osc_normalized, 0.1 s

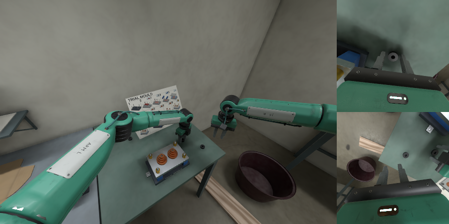R 572 -289 156, 0 -1 -100, 34 94 0, 29. L 664 -107 21, 1 1 -100, 71 -70 0, 45. Base. Camera 144 -3 639, 81 -1 -59, -1 -100 0

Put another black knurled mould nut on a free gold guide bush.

[0.000, 0.000, 0.000, 0.000, 0.000, 0.000, 0.47, -0.001, 0.001, -0.007, 0.000, 0.000, 0.000, 0.19, 0.000, 0.000, 0.000]
